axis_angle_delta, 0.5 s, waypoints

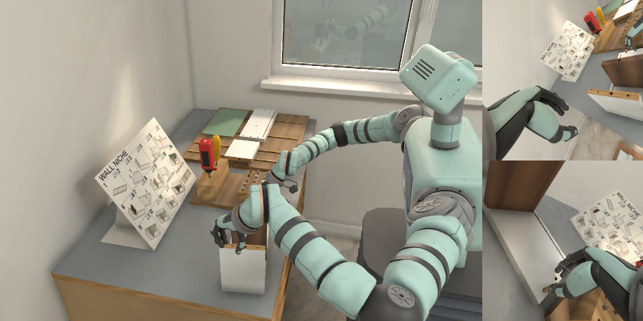R 516 -109 48, 0 0 -100, 91 41 0, 20, tips 13 23 105, 20 55 106, 6 56 105. L 499 289 263, 2 -1 -100, -93 37 -2, 30, tips 12 -18 104, 20 -61 105, 6 -61 106. Base. Camera 296 938 912, 22 -82 -52, -97 -25 -2

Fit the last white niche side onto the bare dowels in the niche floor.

right position: 3.4 -0.6 7.2; rotation: 1.00 -0.05 0.05 9.7; gripper: 2.0; thumb: 0.1 0.0 -0.1; index: 0.0 0.0 0.0; middle: 0.0 0.0 0.0
left position: 1.1 -6.2 -0.7; rotation: -0.30 -0.44 -0.85 16.9; gripper: 4.8; thumb: 0.0 1.0 0.0; index: 0.0 -0.9 0.0; middle: 0.0 -0.9 0.0
base: 0.0 0.0 0.0
